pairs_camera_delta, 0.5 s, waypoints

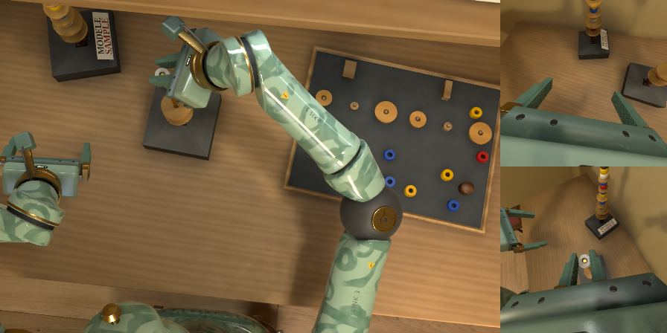R -144 -153 888, -68 -7 73, 29 -94 18, 21. L -350 -32 960, -17 -51 84, 97 6 24, 110. Base. Camera 1154, 0 -19 -98

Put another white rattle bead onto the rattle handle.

R: position x=+0 y=+17 z=+88 rotation rx=+0.0 ry=+0.0 rz=-0.1 grip=-3 | L: position x=+0 y=+0 z=+0 | base forward=+0 left=+0 turn_left=+0.0
